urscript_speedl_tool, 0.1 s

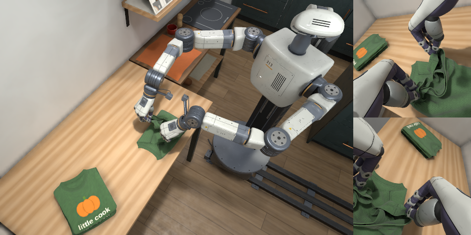R -69 998 657, 16 99 4, -65 14 -75, 0, tips 14 41 124, 22 49 125, 4 51 125, -12 47 122, -28 49 110. L 28 993 586, 3 97 25, 98 -8 20, 0, tips 14 -37 126, 20 -51 126, 3 -52 125, -13 -47 122, -28 -49 109. Base. Camera 1917, 6 83 56, 100 -7 0

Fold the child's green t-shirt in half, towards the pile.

speedl(in_tool([0.000, 0.004, 0.007, 0.00, 0.00, 0.00]), a=5) # right
rq_move(255) # right
set_thumb([0.000, 0.000, 0.000]) # right
set_index([0.000, 0.000, 0.000]) # right
set_middle([0.000, 0.000, 0.000]) # right
set_ring([0.000, 0.000, 0.000]) # right
set_little([0.000, 0.000, 0.000]) # right
speedl(in_tool([-0.007, -0.005, 0.005, 0.00, 0.00, 0.00]), a=5) # left
rq_move(255) # left
set_thumb([0.000, 0.000, 0.000]) # left
set_index([0.000, 0.000, 0.000]) # left
set_middle([0.000, 0.000, 0.000]) # left
set_ring([0.000, 0.000, 0.000]) # left
set_little([0.000, 0.000, 0.000]) # left
set_base([0.000, 0.000, 0.00])
